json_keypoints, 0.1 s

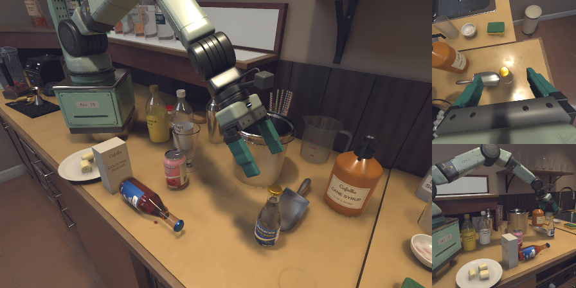R 510 -577 227, 45 -44 -78, -69 -73 2, 94. Camera 373 -945 488, 9 85 -52, 100 -9 2
{"arm": {"points": [456.4, -524.6, 320.6, 549.1, -535.8, 226.1, 471.0, -618.8, 228.1]}}

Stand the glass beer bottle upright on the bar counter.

{"arm": {"points": [423.9, -517.8, 310.8, 516.2, -529.7, 216.0, 437.3, -611.9, 218.0]}}
